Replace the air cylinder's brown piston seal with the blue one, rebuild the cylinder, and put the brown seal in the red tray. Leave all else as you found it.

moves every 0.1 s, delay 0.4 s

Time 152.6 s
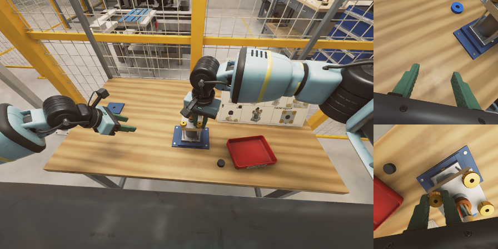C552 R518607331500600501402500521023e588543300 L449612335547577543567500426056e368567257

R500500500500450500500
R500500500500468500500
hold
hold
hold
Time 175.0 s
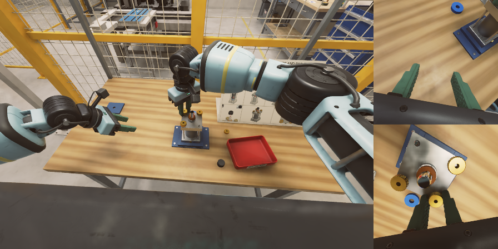C552 R503607347499600501420500440024e567547303 L449612335547577543567500426056e368567257

R500500501500554500500
R501500501500555500500e500496500
R501500500500555500500
R500500500500555500500
R500499500500555501500
R500499500500554501500
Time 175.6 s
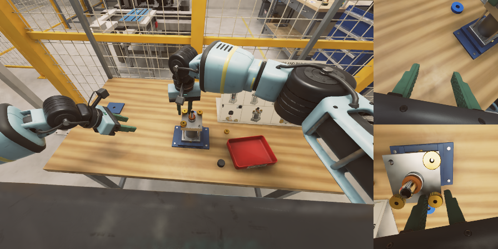C552 R503607347500600501401499512030e566546303 L449612335547577543567500426056e368567257

R500500500500554500500
R500501500500555500500
R500500500500555501500
R500500500500555501500
R500500500500555500500
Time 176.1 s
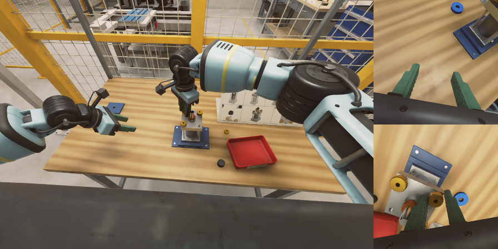C552 R503607347500600501460499592030e566546303 L449612335547577543567500426056e368567257

R500500500500554500500
R500500500500554500500
R500500500500555501500e500496500
R500500500500555501500
R500500500500555500500
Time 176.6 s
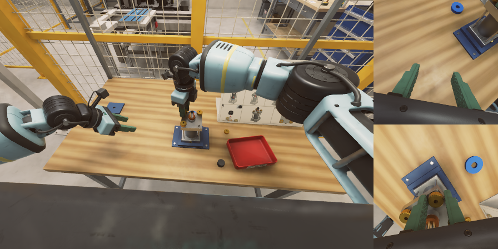C552 R503607347500600502560499580030e566546303 L449612335547577543567500426056e368567257

R500501500499555500500
R500499500500554500500
R500499500500554500500
R500500500500555501500
R500500500500555501500
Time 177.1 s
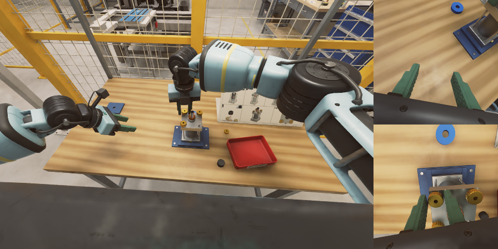C552 R503607348500600501599500488030e566544303 L449612335547577543567500426056e368567257

R500500500500555500500
R500500500500554500500
R500500500500550500487
R500500500499531500500
R500500500499505500500
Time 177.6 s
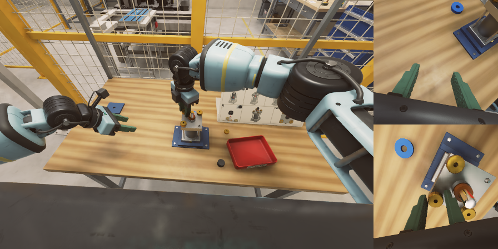C552 R503607348500600501539501408030e566544303 L449612335547577543567500426056e368567257

R500500500500477500500
R500500500500455500500
R500500500500447500500
R500500500500446500490
R500500500500445500500
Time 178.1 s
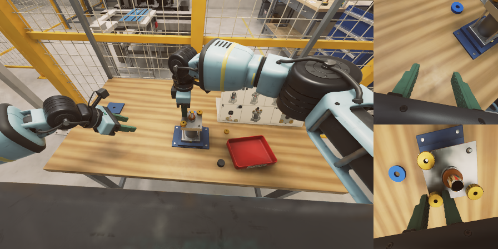C552 R503607348500600501508501400024e566544303 L449612335547577543567500426056e368567257

R500500500500445500500
R500500500501445500500
R500500500501445500500
R500500500500445499500
R500500500500445499500
